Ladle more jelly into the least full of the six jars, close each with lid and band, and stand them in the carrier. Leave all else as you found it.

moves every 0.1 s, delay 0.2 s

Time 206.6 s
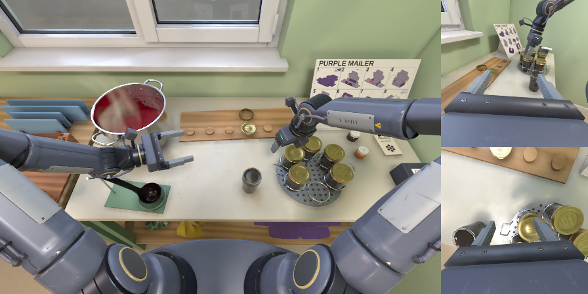C554 R554655367490597522591501541081e595554299 L474635350591515537538500407096e398559294 E500554

R469518556515492508500
R470522552515493508500
R475525542513494507500
R482524532510495506500
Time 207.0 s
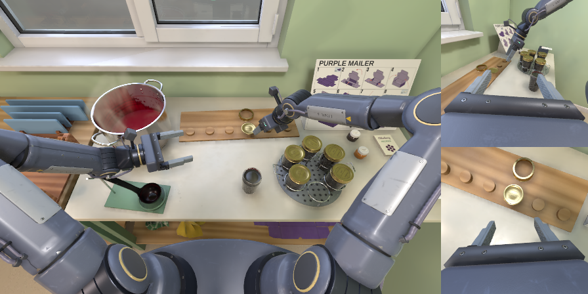C554 R540661392476589539586501552081e593567314 L474635350591515537538500407096e398559294 E500554

R490515517506497504500
hold
hold
R501499499
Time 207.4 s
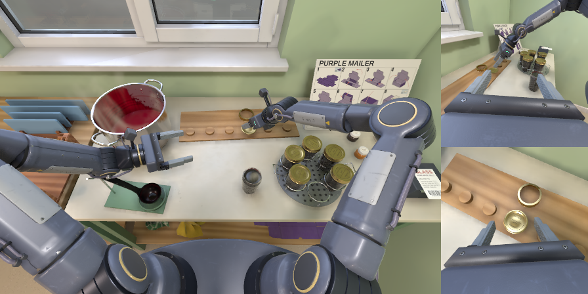C554 R532670406465580548582501558081e592581323 L474635350591515537538500407096e398559294 E500554

R500502501
R496511507
R493520512501500500500
R494523509
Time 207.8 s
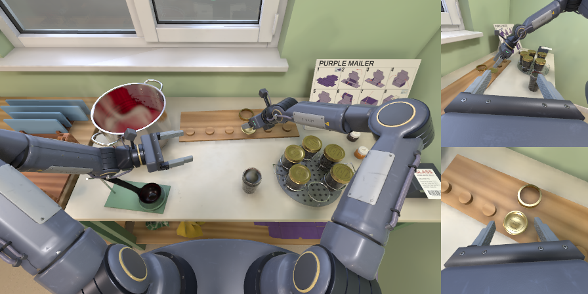C554 R532670406465580549582500558081e592582324 L474635350592515537538500407096e398559294 E500554

R498519502
R500514498
R501509499
R500504500
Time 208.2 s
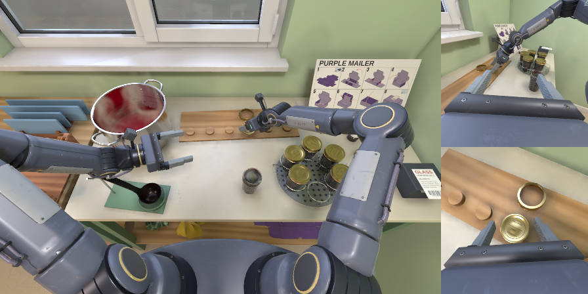C554 R530679410465579549581500558081e589589328 L474635350592515537538500407096e398559294 E500554

hold
hold
hold
R500499498500500500482
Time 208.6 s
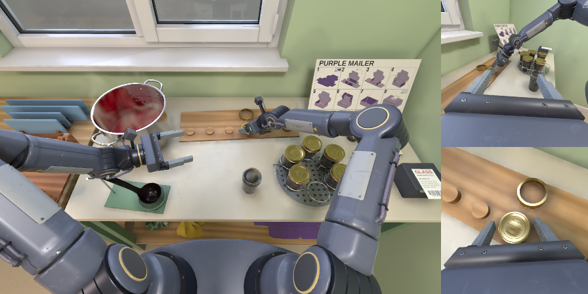C554 R530682410465579550582500558081e588590329 L474635350592515537538500407096e398559294 E500554

hold
hold
hold
hold
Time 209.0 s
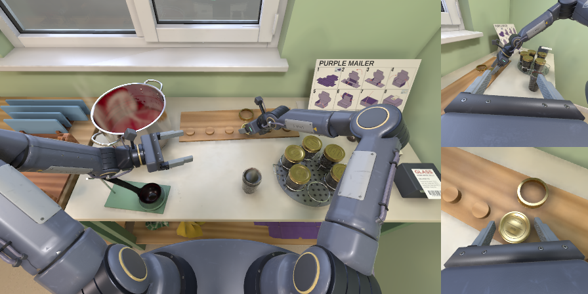C554 R530682410465579550582500558081e588590329 L474635350592515537538500407096e398559294 E500554

hold
R501495499
R501487499
R501480493500495500500
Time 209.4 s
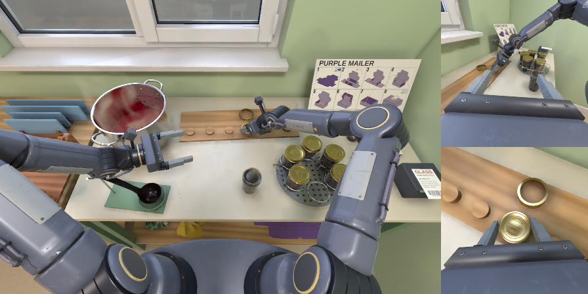C554 R530682410465579550582500558066e588590329 L474635350592515537538500407096e398559294 E500554

R501477482500487500500
R504475468500477500500
R506471455500468500500
R507468445500463501500
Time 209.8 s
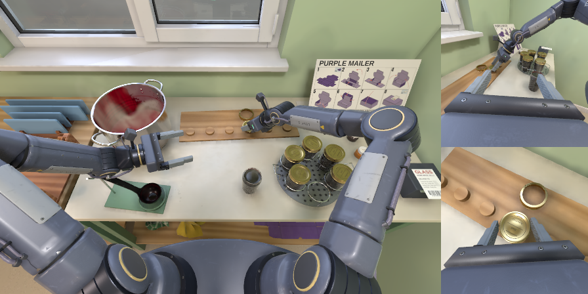C554 R530675406461580546576500565066e594589325 L474635350592515537538500407096e398559294 E500554

R508469440500461501500
R509472438499460500500
R510474436499460500500
R510479441499464500500e513500483
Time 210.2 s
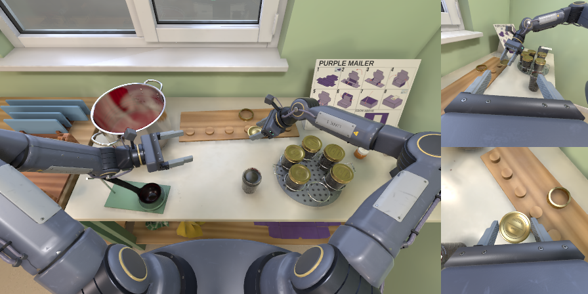C554 R533662385444580522535499594066e612595312 L473635350592515537538500407096e398559294 E500554

R509485449499470500500e508498488
R506490465499479500500e504499494
R503496483499490500500
hold
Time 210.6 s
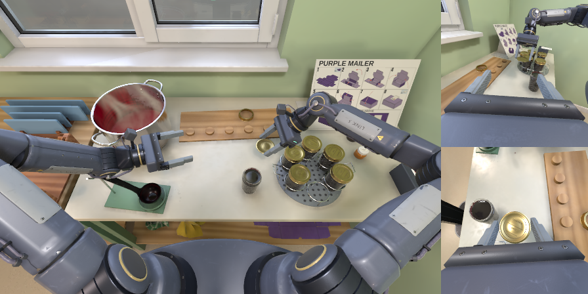C554 R538654363440580494489499599066e619596304 L474635350592515537538500407096e398559294 E500554

hold
hold
R490501487
R481502475
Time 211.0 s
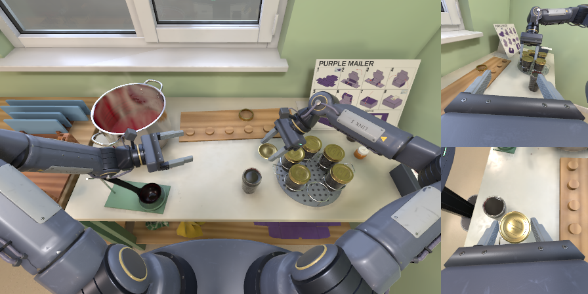C554 R539653357442580485475500597066e620596303 L474635350592515537538500407096e398559294 E500554

R478504469
R478506469
R479508471
R481510475
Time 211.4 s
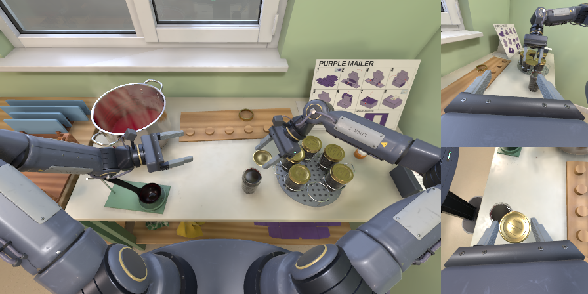C554 R533654349442580485476500597066e620594301 L474635350592515537538500407096e398559294 E500554

R489512484
R496513494
R500511499
R501507500
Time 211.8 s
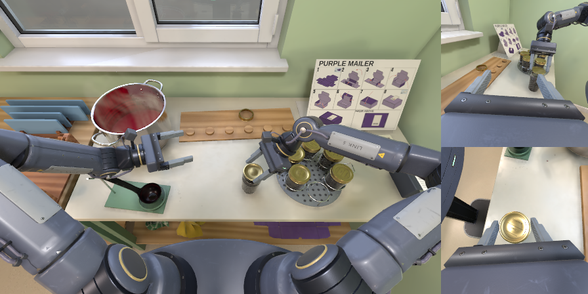C554 R525658339442580485476500597066e620594301 L474635350592515537538500407096e398559294 E500554

R500503499
hold
hold
hold
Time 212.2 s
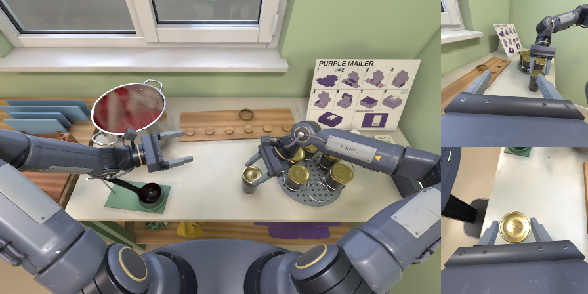C554 R525662339441580485476500597066e620596302 L474635350592515537538500407096e398559294 E500554

R500499499500500500520
hold
hold
hold
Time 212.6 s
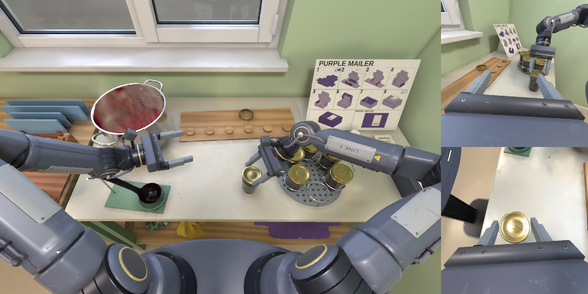C554 R525662339442580485476500597066e620596302 L474635350592515537538500407096e398559294 E500554

hold
hold
R500496499
R500490499
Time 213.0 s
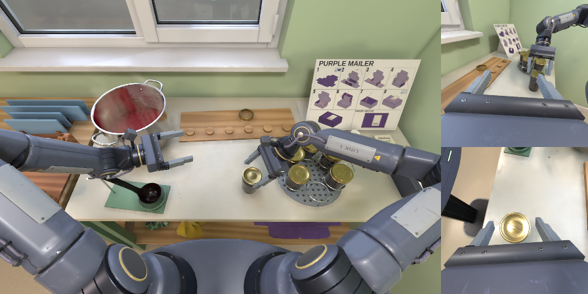C554 R525662339442580485476500597086e620596302 L474635350592515537538500407096e398559294 E500554

R500485504500503500500
R500482512500508500500
R501485526501515500500
R501491542501522501500
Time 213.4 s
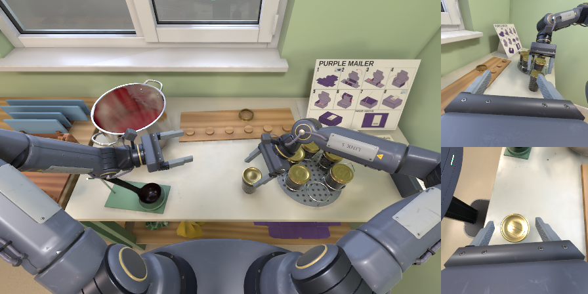C554 R525659339441580485476500597086e620594301 L474635350592515537538500407096e398559294 E500554

R501498554500527501500
R501505559500530500500
R503511560500531500500
R504513560501531500500
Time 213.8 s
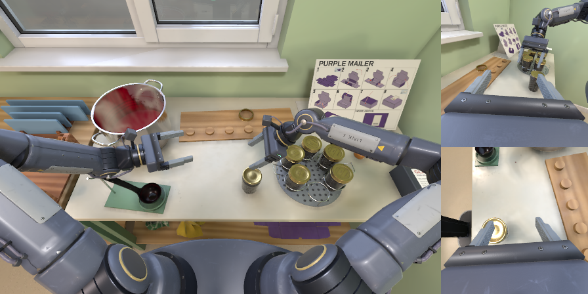C554 R525655356439579504507500600086e618589303 L474635350592515537538500407096e398559295 E500554

R504515560501531500500
R504516559501531499500e463482528
R505517558500531499500e455481530
R505516558501531500500
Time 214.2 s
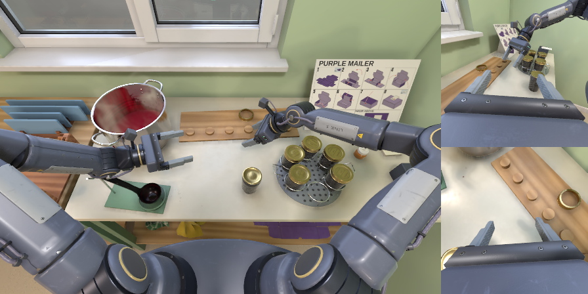C554 R526659379446579527546500589086e608585312 L474635350591515537538500407096e398559294 E500554

R506516558501531500500 L500499499
R506515558500531499500
R506511552500528499500
R505507543501524499500
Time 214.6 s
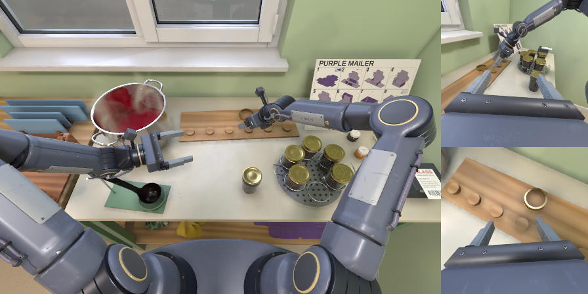C554 R528667404463580548580501560086e588579325 L474635350591515537538500407096e398559294 E500554

R504504529501517499500
R502501512
hold
hold
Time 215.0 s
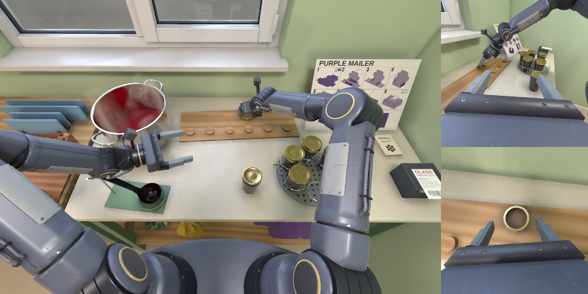C554 R530671426485580559597501523086e569582333 L474635350591515537538500407096e399559294 E500554

hold
hold
hold
R501500499
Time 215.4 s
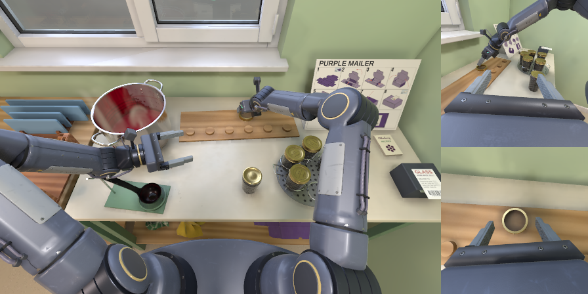C554 R530671427487580559598500522086e568583333 L474635350592515537538500407096e398559294 E500554

hold
R501500499
hold
hold
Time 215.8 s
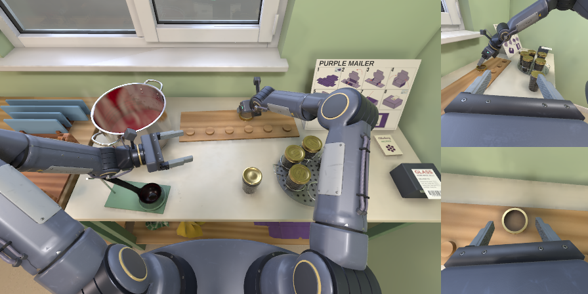C554 R530672427487580559598500522086e568583333 L474635350592515537538500407096e398559294 E500554

R498510507
R496521514500501500500
R497524510
R499518503501500500500
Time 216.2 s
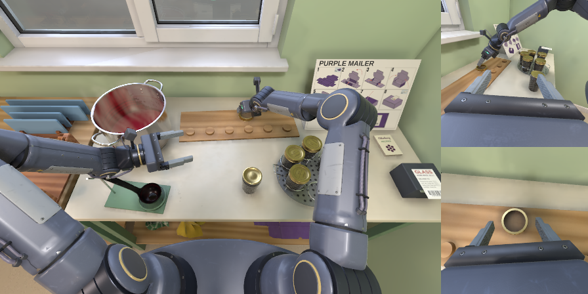C554 R530673429487580559598500522086e568585335 L474635350592515537538500407096e398559294 E500554

R501513499
R501510498
R501504499
hold
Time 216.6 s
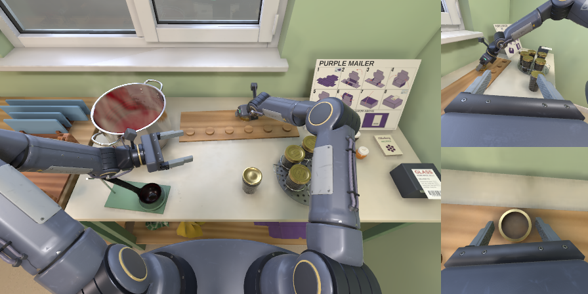C554 R529682431487580559598500522086e566593337 L474635350592515537538500407096e398559294 E500554

R500499499
hold
hold
hold
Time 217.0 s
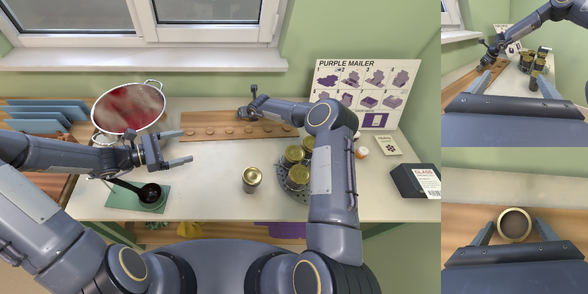C554 R529684431487579559598500521086e565594337 L474635350592515537538500407096e398559294 E500554

hold
R500498499
hold
hold
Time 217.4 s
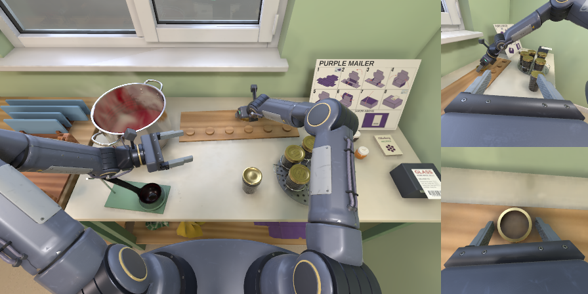C554 R529684431487579559598500522086e565594337 L474635350592515537538500407096e398559294 E500554

hold
R501499499500500500460
R501499499500500500460
R500499499500500500460
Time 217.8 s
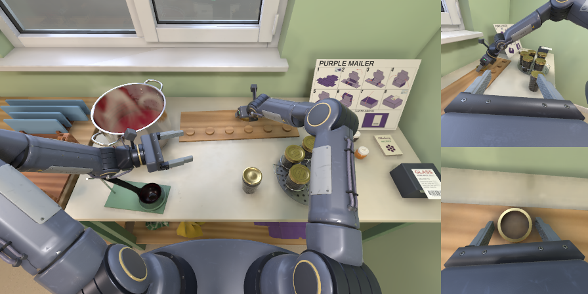C554 R529683431487579559598500522086e565594337 L474635350592515537538500407096e398559294 E500554

hold
R500499499500500500460
R501499499500500500490
R501495499500500500490
